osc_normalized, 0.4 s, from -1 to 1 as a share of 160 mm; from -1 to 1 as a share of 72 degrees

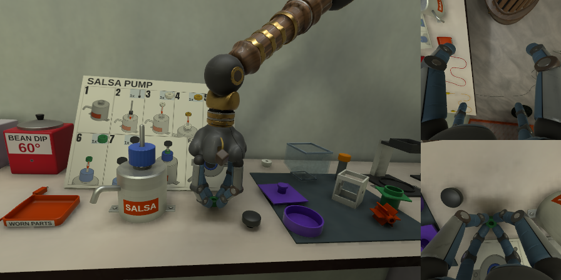R 490 -29 788, 0 0 -100, 96 28 0, 20, tips 0 -19 178, 21 -1 178, -1 20 178, -19 1 178. L 338 480 1086, 8 -3 -100, -91 -40 -6, 195, tips 0 110 179, 110 0 179, 0 -110 179, -110 0 179. Base. Camera 103 217 1062, 83 -48 -28, -48 -87 7

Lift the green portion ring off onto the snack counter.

[0.001, 0.001, -0.047, 0.000, 0.000, 0.000, 0.78, 0.000, -0.074, 0.038, 0.091, 0.000, 0.045, 0.003, 0.109, 0.054, -0.097, -0.001, 0.050, 0.000, 0.000, 0.000, 0.000, 0.000, 0.000, -1.00, 0.000, 0.000, 0.000, 0.000, 0.000, 0.000, 0.000, 0.000, 0.000, 0.000, 0.000, 0.000, 0.000, 0.000, 0.000]
